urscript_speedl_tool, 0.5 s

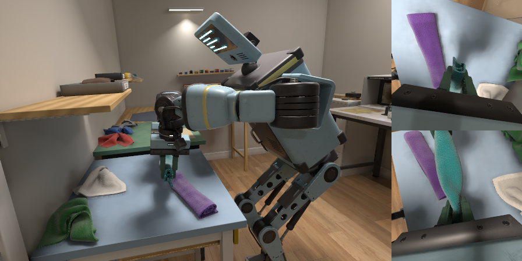R -129 299 802, -4 90 -43, -98 -13 -18, 20. L -99 297 638, -14 99 8, -97 -12 -19, 22. Base. Camera 1162, -1 25 97, 100 5 0

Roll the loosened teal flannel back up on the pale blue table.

speedl(in_tool([-0.109, -0.019, -0.065, -0.19, -0.13, -0.07]), a=5) # right
rq_move(211) # right
speedl(in_tool([-0.126, -0.022, -0.001, -0.20, 0.01, 0.02]), a=5) # left
rq_move(208) # left
set_base([0.000, 0.000, 0.000])
